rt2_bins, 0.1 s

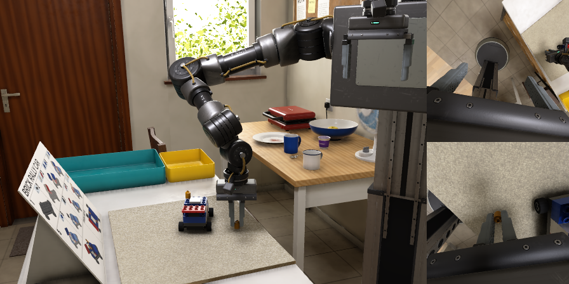R 340 -358 39, 0 0 -100, 52 -85 0, 14. L 316 -15 465, 0 0 -100, 0 -100 0, 110. Base. Camera 1257 219 560, -79 -56 -25, -57 82 -3

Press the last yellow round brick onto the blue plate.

0 128 121 142 128 128 128 254 128 128 128 128 128 128 0 128 128 128
